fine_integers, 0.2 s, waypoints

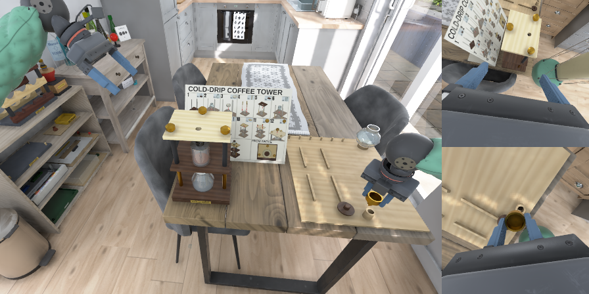R 491 -505 106, 9 -14 -99, -84 -55 0, 39. L 735 200 397, -11 -63 -77, -99 17 0, 110. Base. Camera 143 -10 648, 75 -7 -66, -9 -100 0
49058,-50508,10557,26833,-14522,2311,3858,73454,19950,39739,16367,-19448,5970,10973,0,0,0

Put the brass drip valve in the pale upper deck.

52647,-44047,16090,27438,-13485,2339,3322,73553,19980,39663,16443,-19360,6068,10973,-2,84,-5
